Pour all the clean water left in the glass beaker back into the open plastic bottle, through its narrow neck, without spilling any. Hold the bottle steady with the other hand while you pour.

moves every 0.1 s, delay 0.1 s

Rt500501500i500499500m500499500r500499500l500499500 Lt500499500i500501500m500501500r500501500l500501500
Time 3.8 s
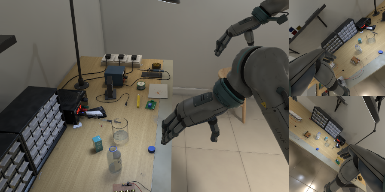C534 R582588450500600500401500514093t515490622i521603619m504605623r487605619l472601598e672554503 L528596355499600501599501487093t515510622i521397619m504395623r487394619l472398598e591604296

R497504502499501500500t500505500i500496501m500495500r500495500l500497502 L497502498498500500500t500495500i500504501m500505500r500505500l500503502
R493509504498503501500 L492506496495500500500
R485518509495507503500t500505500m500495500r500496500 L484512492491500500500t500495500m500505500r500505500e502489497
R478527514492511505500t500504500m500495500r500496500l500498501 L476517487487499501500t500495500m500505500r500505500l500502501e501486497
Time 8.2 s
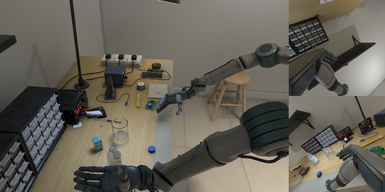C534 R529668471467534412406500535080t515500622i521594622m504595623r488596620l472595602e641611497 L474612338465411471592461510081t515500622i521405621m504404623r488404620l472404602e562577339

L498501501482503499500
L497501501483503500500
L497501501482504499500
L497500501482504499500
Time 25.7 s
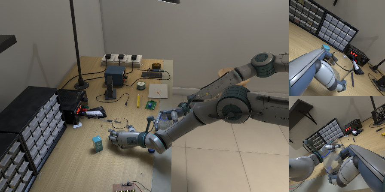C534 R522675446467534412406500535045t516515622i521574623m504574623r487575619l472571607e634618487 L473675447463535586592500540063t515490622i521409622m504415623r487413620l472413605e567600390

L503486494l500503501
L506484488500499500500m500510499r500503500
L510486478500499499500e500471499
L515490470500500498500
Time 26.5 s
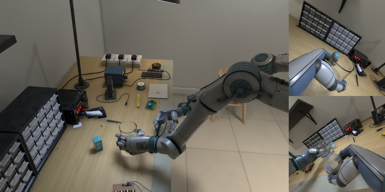C534 R522675446467534412406500535044t516514622i521573623m504574623r487575619l472570607e634618487 L485667430462537585591497542063t515491622i521409623m504416623r487415620l473416606e567580388

L540492494499499497500
Rt499520496r501498500 L542492496499499497500t501480497r501503500
L542492498499499496500e516477511
L543492498499499496500e517478511
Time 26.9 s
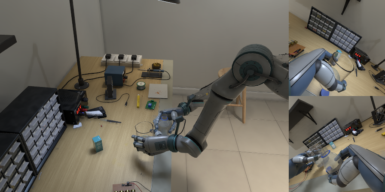C534 R522675446467534412406500535044t516514622i521573623m504574623r488575619l472570607e634618487 L503664427462540583589494544063t515491622i521409623m504416623r487415620l473416606e571568389

L543492498499498497500
L544492498500498497500
L542492499500499497500
L541492501499499497500
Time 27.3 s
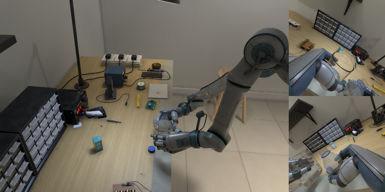C534 R522675446467534412406500535044t515514622i521573623m504574623r488575619l472570607e634618487 L524660425461543581587489547063t515491622i521409623m504416623r488415620l473416606e581557394

L537493508499499497500
L535494517499499497500
L531495526499499497500
L525496531499500497500
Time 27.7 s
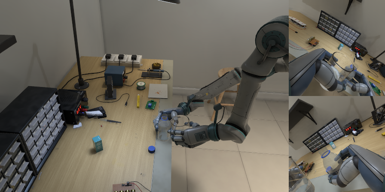C534 R522675446467534412406500535044t515514622i521573623m504574623r488575619l472570607e634618487 L538657430461546580586487549063t515491622i521409623m504416623r488415620l473416606e587552396

L518496528499500495500e500493493
L510495521499500493500e494491484
L501494512498500490500
Rl501499500 L495494506496500487500
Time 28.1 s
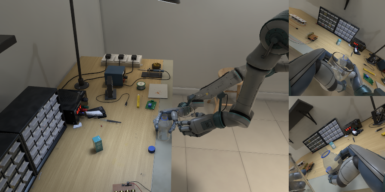C534 R522675446467534412406500535044t515514622i521573623m504574623r488575619l472570607e634618487 L545656441465551579584480550063t515491622i521409623m504416623r488415620l473416606e588548395

L492494503496500485500
L491494502496500485500
L491495501496500486500
L492495502497501487500
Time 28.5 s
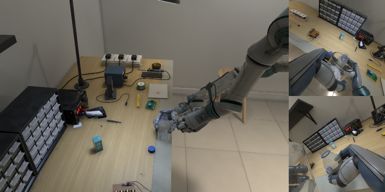C534 R522675446467534412406500535044t515514622i521573623m504574623r488575619l473570607e634618487 L541654442477562575578465552063t515491622i521409623m504416623r488415620l472416606e586542384

L494495502497500487500
L495496501496500488500
L497497501497500491500
L498497500498500494500i500504501r500503500
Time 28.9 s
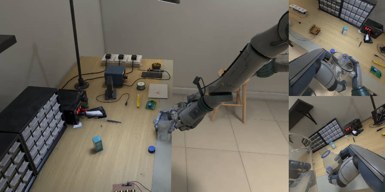C534 R522675446467534412406500535044t515514622i521573623m504574623r488575619l473570607e634618487 L539652443490568572571454554063t515491622i521409623m504416623r488415620l472416606e591539383

L498498498498500494500e517498515
L498498500499500494500e511499509
L498498502499500494500
L497498501498500492500
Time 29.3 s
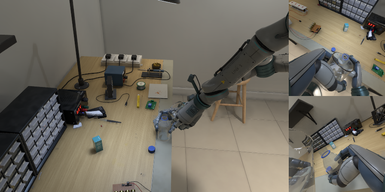C534 R522675446467534412406500535044t515514622i521573623m504574623r488575619l473570607e634618487 L539651443496570571567449554063t515491622i521409622m504416623r487415620l472416606e597537388

L497499499497500489500
L497498499497500490500
L499497501498501492500
L500498501498501494500
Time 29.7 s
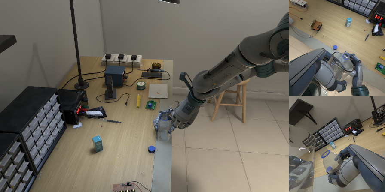C534 R522675446467534412406500535044t515514622i521573623m504574623r488575619l473570607e634618487 L538650443505573568559442557063t515491622i521409622m504416623r487415620l472416606e582542371

L499499500499500496500
hold
L500499500
hold
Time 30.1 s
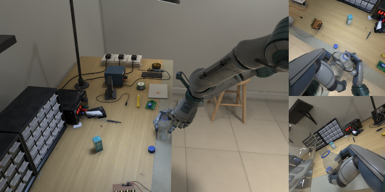C534 R522675446467534412406500535044t515514622i521573623m504574623r488575619l473570607e634618487 L538650443509573567556440557063t515491622i521409622m504416623r487415620l472416606e578545367

hold
hold
hold
hold
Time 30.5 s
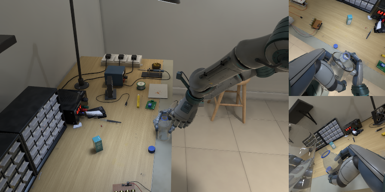C534 R522675446467534412406500535044t515514622i521573623m504574623r488575619l473570607e634618487 L538650443509573568556440557063t515491622i521409622m504416623r487415620l472416606e578545367

hold
hold
hold
hold
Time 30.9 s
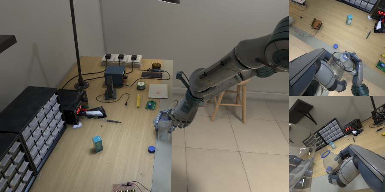C534 R522675446467534412406500535044t515514622i521573623m504574623r488575619l473570607e634618487 L538650443509573568556440557063t515491622i521409622m504416623r487415620l472416606e578545367

hold
hold
L500500500500500499500
L499500501500501498500
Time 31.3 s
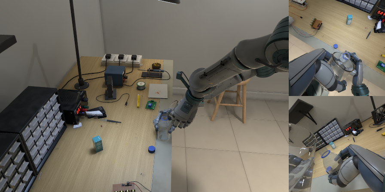C534 R522675446467534412406500535044t515514622i521573623m504574623r488575619l473570607e634618487 L538650443509573567556440557063t515491622i521409622m504416623r487415620l472416606e578545367

L499499501500501496500
L499499500499501495500
L499499501500501495500
L499500502500501495500
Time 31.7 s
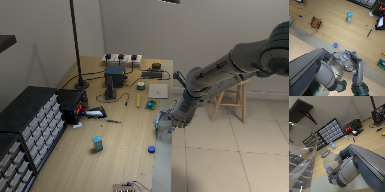C534 R522675446467534412406500535044t515514622i521573623m504574623r488575619l473570607e634618487 L537650444515573567553437557063t515491622i521409622m504416623r487415620l472416606e575547365

Rt501520496i499489499m501494499l499498500 L498501501500501494500
L498500501500501495500
L499500501499501496500
Rr500498500l501500500 L500500501499501496500
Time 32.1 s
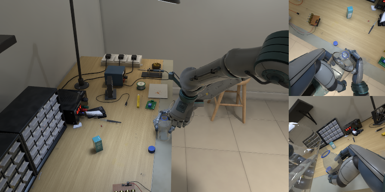C534 R522675446467534412406500535045t516514622i521574623m505574623r488575619l472569608e634618487 L537650444521572567549433556063t515491622i521409622m504416623r487415620l472416606e572551362

L499500501500500497500
L499500500500500498500
hold
L500500500499500499500
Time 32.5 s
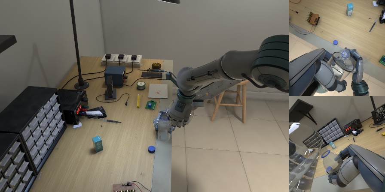C534 R522675446467534412406500535045t516514622i521574623m505574623r488575620l472570608e634618487 L537650444524571566547432556063t515491622i521409622m504416623r487415620l472416606e571553362

hold
L501500500500500500500
hold
hold
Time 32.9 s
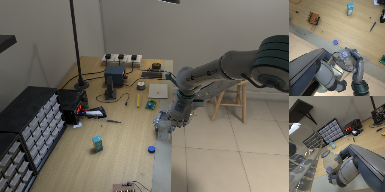C534 R522675446467534412406500535045t516514622i521574623m505574623r488575620l472570608e634618487 L537650444525571566546432557063t515491622i521409622m504416623r487415620l472416606e570553362

Lt500480497i499503501m501509499r499503500
hold
hold
hold
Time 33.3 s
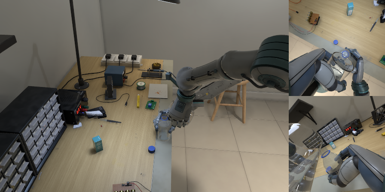C534 R522675446467534412406500535045t516514622i521574623m505574623r488575620l472570608e634618487 L537650444525571566546432557063t515491622i520408622m505416623r487415620l472416606e570553362

hold
hold
hold
hold
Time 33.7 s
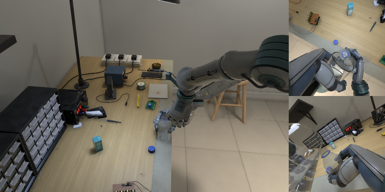C534 R522675446467534412406500535045t516514622i521574623m505574623r488575620l472570608e634618487 L537650444525571566546432557063t515491622i520408622m505416623r487415620l472416606e570553362

hold
hold
L500499500500500499500
L499499500t499481497r501503500
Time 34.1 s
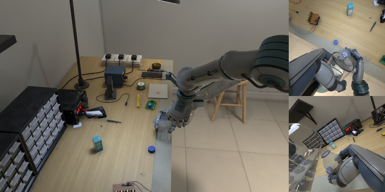C534 R522675446467534412406500535045t516514622i521574623m505574623r488575620l472570608e634618487 L537650444525571566546432557063t515491622i520408622m505416623r487415620l472416606e570553362

Rt500520496r500497500l499498500 L499499500499500499500
L499500500499500498500
hold
Rl501500500 L499500499500500499500
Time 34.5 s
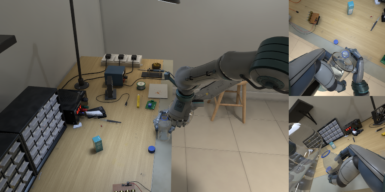C534 R522675446467534412406500535045t516514622i521574623m505574623r488575620l472569608e634618487 L536650444526571565544431557064t515491622i520408622m505416623r487415620l472416606e570554362

L499500499500500499500
L500500500500500498500
hold
L499499500499500499500
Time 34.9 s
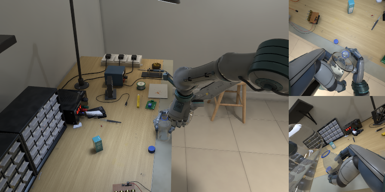C534 R522675446467534412406500535045t516514622i521574623m505574623r488575620l472570608e634618487 L536651444528571565543430557064t515491622i520408622m505416623r487415620l472416606e569555362

L499499500499500499500
L500500500500500499500
L500500500500500499500i501504501r500503500
L500499500500500499500
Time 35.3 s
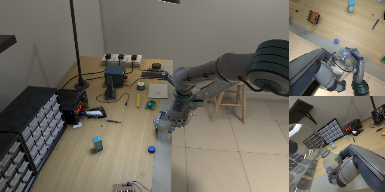C534 R522675446467534412406500535045t516514622i521574623m505574623r488575620l472570608e634618487 L536650444529571565542430558064t515491622i520408622m505416623r487414620l472416606e569555362

L500499500499500498500
hold
L500499500500500499500
L500499500500500499500
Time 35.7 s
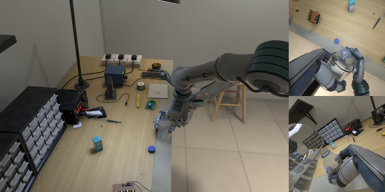C534 R522675446467534412406500535045t516514622i521574623m505574623r488575620l472570608e634618487 L536650444530571564541430558064t514491622i521409622m505416623r487414620l472416606e569556362

L499499500
L499499500500500499500
Lt501481498m499510499
L500499500500500499500
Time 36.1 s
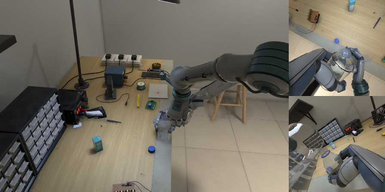C534 R522675446467534412406500535045t516514622i521574623m505574623r488575620l472570608e634618487 L536650444531570564540429558064t514491622i521409622m505416623r487414620l472416606e568556362

L500499500499500498500
hold
Rt501522495i500487498m499492498r500496499l500498500
L500499500500500499500
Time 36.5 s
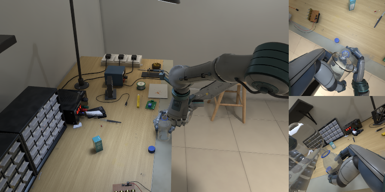C534 R522675446467534412406500535045t516514622i521574623m505574623r488575620l472570608e634618487 L536650444532570564539429559064t515491622i521409622m504416623r487414620l472416606e568557362

hold
L499499500500500499500
L499499500499500499500
L500500500499500499500
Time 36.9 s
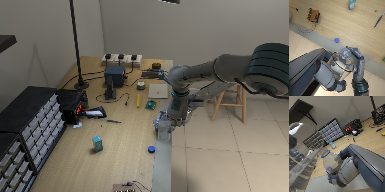C534 R522675446467534412406500535044t516514622i521573623m504574623r488574619l472569608e634618487 L536649444533570563538428559064t515491622i521409622m504416623r487414620l472416606e568557362

L500500501500500499500
L500499500500500499500
L500499500500500499500
L499499500500500498500
